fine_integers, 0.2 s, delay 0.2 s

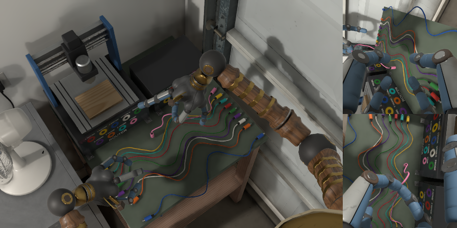R 771 -231 1032, 16 43 -89, 82 -56 -12, 0, tips 0 -8 164, 124 0 174, 0 6 165, -115 0 177. L 689 5 971, 5 -83 -56, -91 20 -37, 61, tips 0 41 179, 40 0 179, 0 -40 179, -40 0 179. Base. Camera 156 168 2301, 42 -27 -87, -58 -82 -3
77102,-23133,103221,-24795,-12590,-4962,0,0,-848,16448,12398,-1,17420,2,643,16459,-11537,2,17720,68926,546,97135,13269,-20263,11173,6139,0,4066,17910,4039,0,17879,-2,-4033,17887,-4039,3,17880,0,0,0

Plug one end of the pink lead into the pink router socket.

77119,-23193,105525,-24496,-11897,-5592,0,0,144,15630,12971,1,17035,-1,-787,15337,-11598,2,17653,69230,182,97091,13323,-20335,11212,6186,0,4067,17915,4070,1,17890,-2,-4062,17897,-4068,4,17890,2,-1,-1
